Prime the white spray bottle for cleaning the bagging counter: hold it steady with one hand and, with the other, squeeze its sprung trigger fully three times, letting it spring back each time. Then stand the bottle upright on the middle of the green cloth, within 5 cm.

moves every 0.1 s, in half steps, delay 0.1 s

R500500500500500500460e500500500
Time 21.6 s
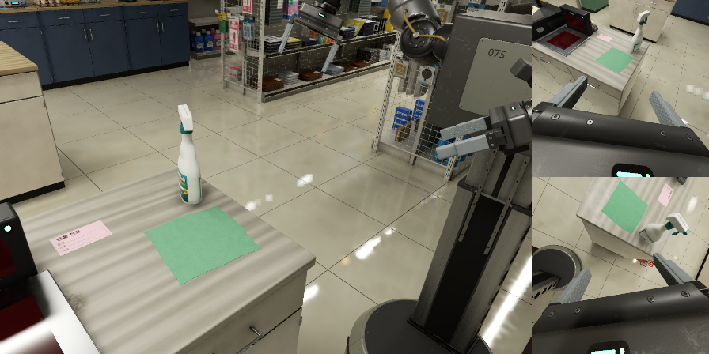C530 R527562502465589471407468516110e575487579 L581570405421551533544511589110e664550331

R488510499498502500460e494500499
R472524499492506503460e469530510
R447544498485512506462
R428560500479516506500
R420566501475520509500
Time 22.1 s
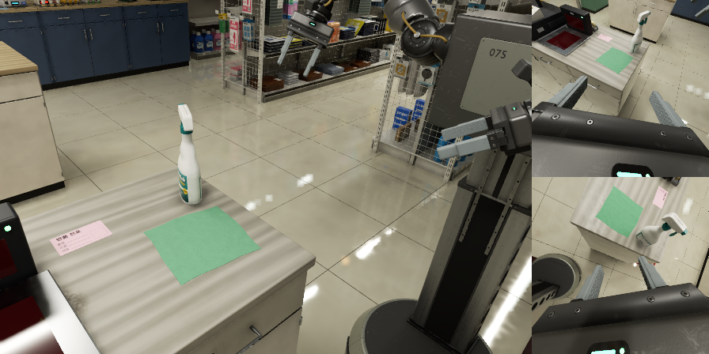C530 R519568502461586466409467524055e568493582 L581570405421551533544511589110e664550331

R422562501473522509500
R429556498471522511500
R435550497471522511500
R439546497471524511500
R441544498471524511500
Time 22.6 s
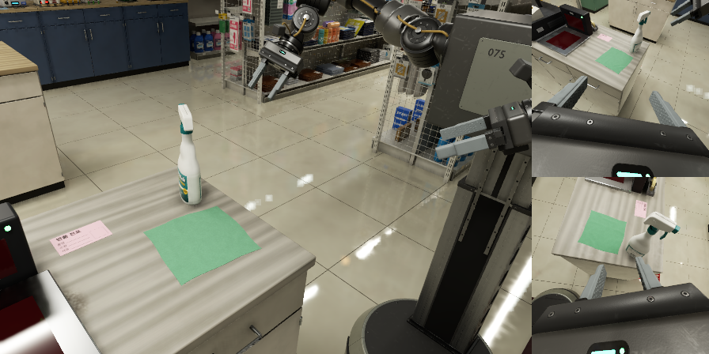C530 R500584502447572455418470549052e557520590 L581570406421551533544511589110e664550331

R444542500471522511500
R446538502471522509500
R450534502469524510500
R452532501469524511500
R454530503471522511500
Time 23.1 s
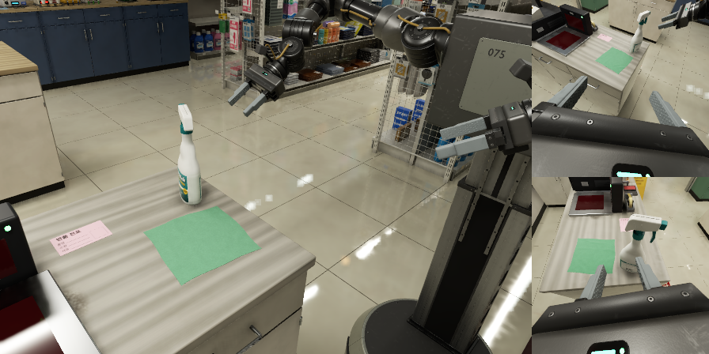C530 R485595501432554451433481572052e554531591 L581570406421551533544511589110e664550331

R454530503471522511500
R458528503471522511500
R460528502473522509500
R468522504477518509500
R478514502485512506500
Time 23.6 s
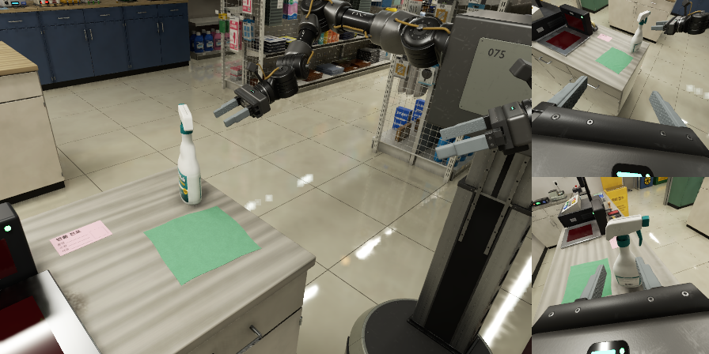C530 R474603502419536454450496586052e547543587 L581570406421551533544511589110e664550331

R488506501491508505500
hold
hold
hold
hold
R481508488500500500490
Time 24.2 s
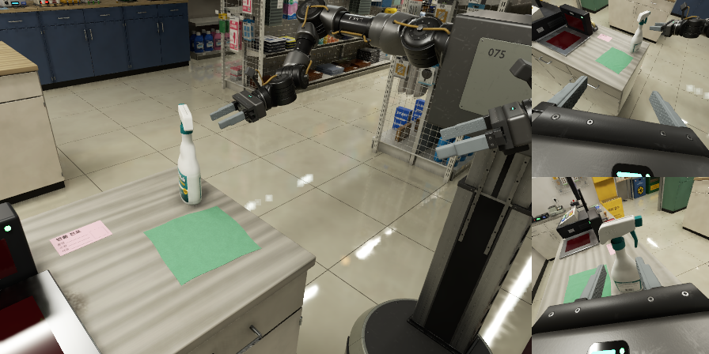C530 R471604502415530456454500589052e544547585 L581570406421551533544511589110e664550331

R461514478
R447518472
R442520470
R444520470
R449518472
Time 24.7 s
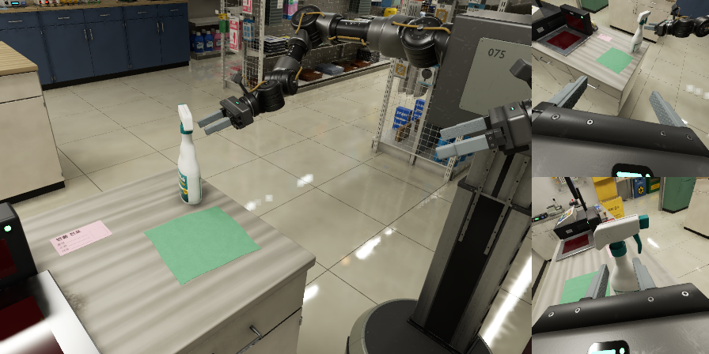C530 R461608497416530456454500589042e539554580 L581570405421551533544511589110e664550331

R459514478
R470510485
R479506488
R485504490
R491502495
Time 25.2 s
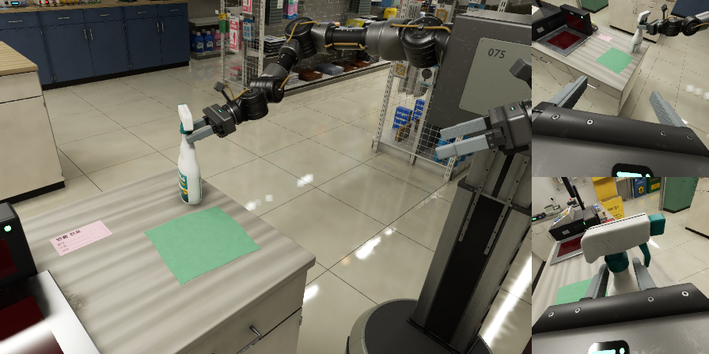C530 R451612491416530456454500589042e534561574 L581570406421551533544511589110e664550331

hold
R500500500
R500500500500500498460
R500500500500500498460
R500500500500500500460
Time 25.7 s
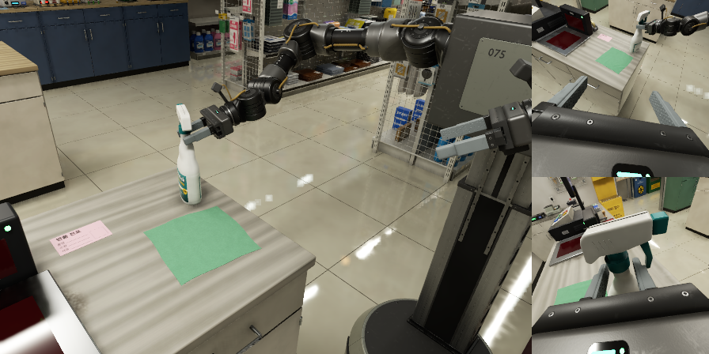C530 R450612491416531456454500589042e534561573 L581570406421551533544511589110e664550331

R500500500500500502461
R500500500
hold
hold
hold
R500482500
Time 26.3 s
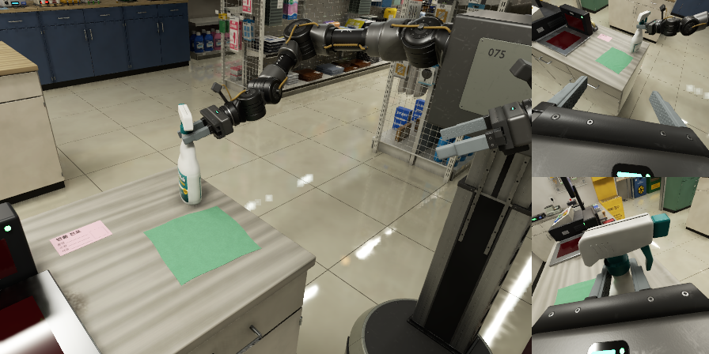C530 R449612491416530456454500589032e534562573 L581570406421551533544511589110e664550331

R504464496502498500500
R520448478500490500500
R542446457498480502500
R558462441498472502500
R565482432498468502500 L504502500
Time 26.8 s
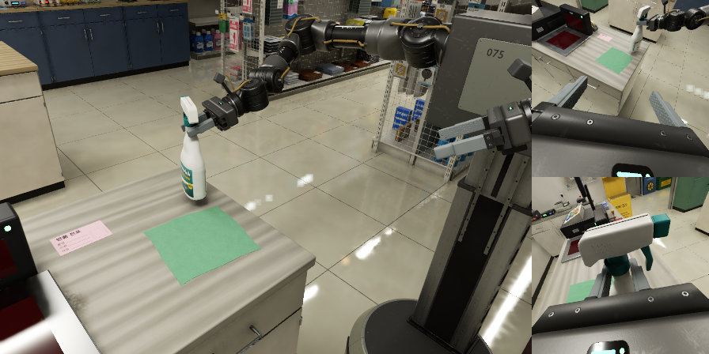C530 R455604485420531448445500584032e535558575 L580570406421552533544511589110e664550331

R568494428498464500500 L487518508502498500500
R565496430500464500500 L468536518502494500500
R563496433500466502500 L451554528504492502500
R567494432498466502500 L439566535504490502500
R571494432498466500500 L436576535504488502500
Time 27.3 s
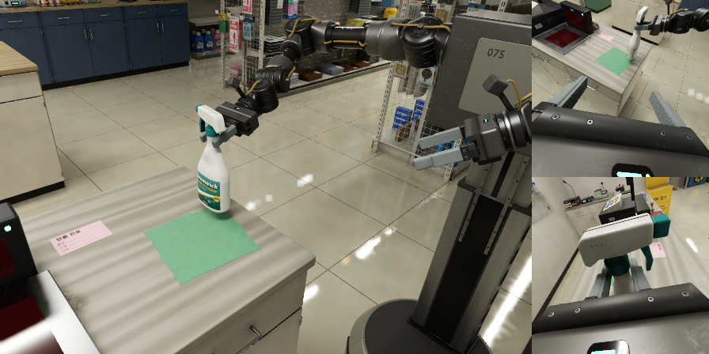C530 R472604466441531426422500562032e534559574 L572579410419551531541509591110e657558334

R571494432500466500500 L434576536504488502500
R569494432500464502500 L434578538506488501500
R567492434498466502500e483510474 L434576538506488501500
R569494434498466500500 L434578538504488502500
R569494436500466500500 L434578538504488502500e481582563
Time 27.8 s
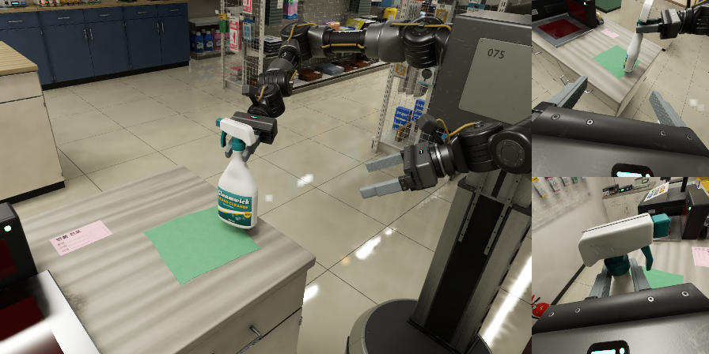C530 R490604448467531411406500535032e531562569 L553600420416549524531505595110e644582348

R570496438500466502500 L434576538504486502500e483574564
R566496442498468502500 L434574536504486504500e483564564
R551504454498474500500 L438574535504488504500
R535512468500482500500 L441566533504490502500
R522520481500490502500 L455552525504492502500
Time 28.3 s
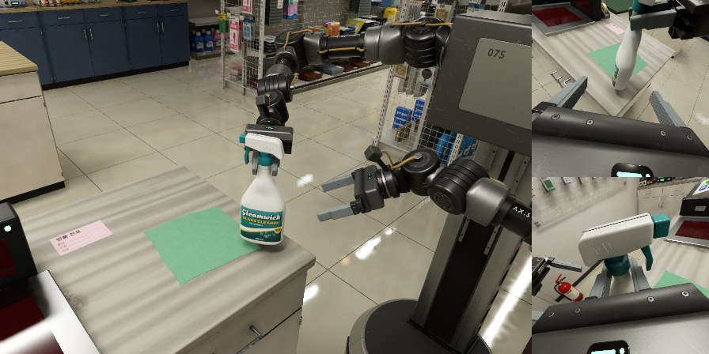C530 R506605433493531405400500508032e526567559 L535621430414548517520502598110e638599365

R513520492 L470534517502494502500
R506512501 L487514508
L498502502
hold
R502494500
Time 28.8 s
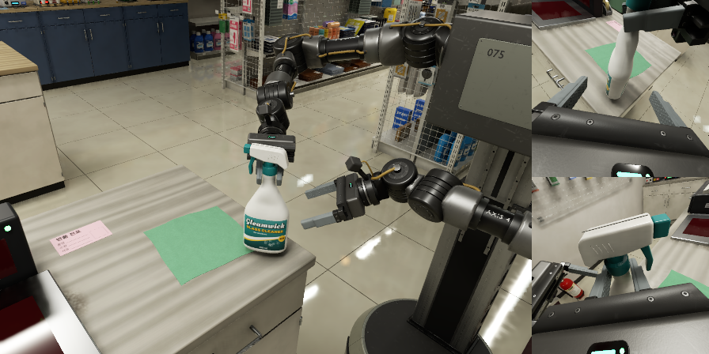C530 R508609432495531405400500505032e525569557 L529627433413547515517500599110e634602373

hold
hold
hold
R504492500 L504498500
hold
